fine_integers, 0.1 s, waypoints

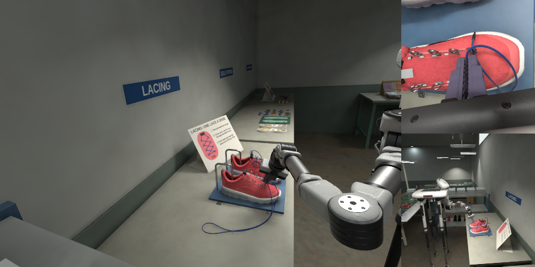R 646 -119 111, 34 -41 -84, -94 -14 -31, 4. Base. Camera 564 745 639, 40 -86 -32, -92 -39 -9
64625,-11898,11058,21602,-20064,8529,364,0,0,0

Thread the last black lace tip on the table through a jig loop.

64516,-11206,10648,21593,-20072,8519,0,3,-106,0
